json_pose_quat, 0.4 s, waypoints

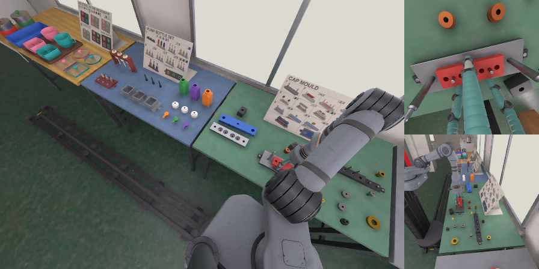R 492 41 42, -1 -1 -100, 62 -79 0, 70. Base. Head 40 60. Camera -9 212 891, 38 32 -87, 64 -77 0
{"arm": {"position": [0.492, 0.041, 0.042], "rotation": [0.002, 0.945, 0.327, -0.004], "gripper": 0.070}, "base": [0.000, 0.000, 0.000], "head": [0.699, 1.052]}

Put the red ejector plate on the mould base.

{"arm": {"position": [0.493, 0.041, 0.039], "rotation": [0.003, 0.945, 0.327, -0.002], "gripper": 0.060}}
